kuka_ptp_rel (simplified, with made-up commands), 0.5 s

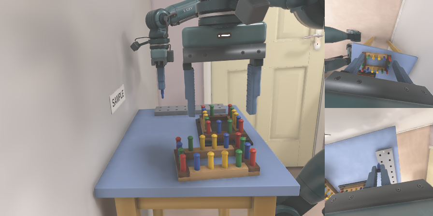R joints 103 42 -115 85 -79 75 -141, 527 -255 845, 1 0 -100, 0 -100 0, 11. L joints 103 46 -102 117 -83 84 -21, 399 168 891, 0 1 -100, 100 0 0, 80. Torso joints 306. Base. Camera 456 524 1001, 9 -95 -29, -99 -7 -7

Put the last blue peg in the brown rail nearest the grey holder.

R: PTP_REL {A1 5.47, A2 4.39, A3 -1.22, A4 25.32, A5 -3.66, A6 -0.97, A7 20.57}
R: GRIP(0.1)
